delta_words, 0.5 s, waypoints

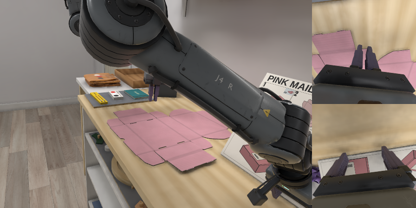R 344 375 417, 46 85 26, -50 0 87, 90. L 6 338 1018, -5 100 4, 97 4 23, 13. Base. Camera 402, 2 34 94, 100 -6 0

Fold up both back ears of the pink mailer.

R right 37 down 1 away 21 ccw 2 L right 0 B500500500
